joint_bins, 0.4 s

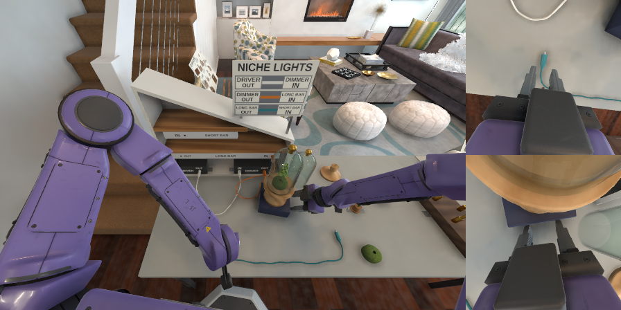R joints 126 24 7 109 -131 18 16, 495 -192 32, 24 48 -84, 97 -6 24, 48. L joints 120 8 47 139 -97 -69 161, 307 65 62, 35 4 -94, 13 -99 1, 29. Torso joints 759. Base. Camera 129 10 674, 68 9 -73, 14 -99 0

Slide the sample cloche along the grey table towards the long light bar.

123 122 140 128 141 118 131 131 128 128 128 128 128 128 128 79 128 128 128 128
